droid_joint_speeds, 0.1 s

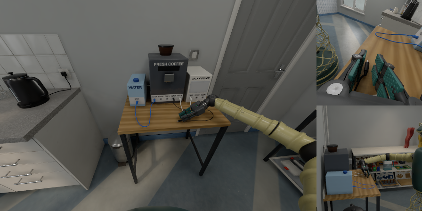R joints 73 57 104 97 144 71 -80, 710 -170 40, -26 87 -42, 96 28 0, 25. Torso joints 521. Camera 139 -1 536, 82 0 -57, 1 -100 0

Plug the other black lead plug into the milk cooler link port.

[-0.02, 0.00, -0.01, -0.01, 0.00, -0.01, -0.02, 0.78, 0.000]
